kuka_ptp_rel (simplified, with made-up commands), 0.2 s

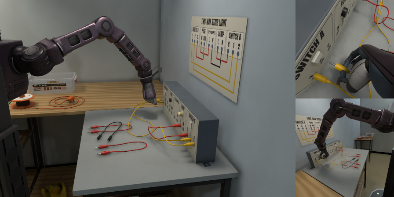R joints -58 146 -35 78 0 31 -49, 407 -575 880, 53 -16 -83, -84 -22 -50, 2, tips 15 28 90, 16 48 91, 6 38 52, -8 36 47, -18 35 42. Torso joints 632. Base. Camera -782 -731 1309, 93 15 -32, 16 -99 0

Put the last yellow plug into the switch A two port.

PTP_REL {A1 0.50, A2 0.26, A3 -0.48, A4 0.15, A5 0.36, A6 0.35, A7 -0.41}
GRIP(0.0)
SET_torso({t1 -18.8})
